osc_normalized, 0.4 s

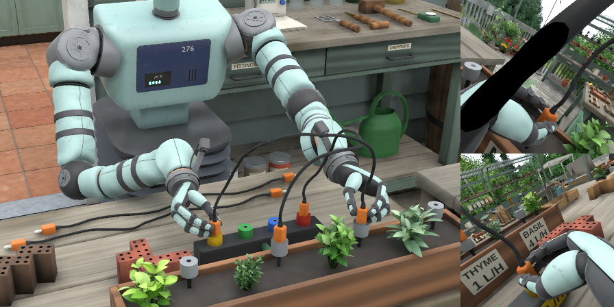R 681 -112 65, 83 46 -32, 49 -87 2, 12, tips 18 29 104, 23 54 107, 8 53 106. L 845 89 137, 73 -62 -28, -64 -77 4, 13, tips 17 -28 104, 23 -53 107, 8 -53 105. Camera 1627 -474 684, -84 35 -42, 38 92 1

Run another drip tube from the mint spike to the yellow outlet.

[-0.111, -0.060, 0.097, -0.031, 0.001, 0.014, 0.37, -0.010, -0.060, 0.002, -0.005, 0.050, -0.005, -0.008, 0.052, -0.005, -0.090, 0.092, 0.093, 0.030, -0.005, -0.011, 0.36, -0.009, 0.058, 0.002, -0.005, -0.053, -0.005, 0.001, -0.051, -0.003]
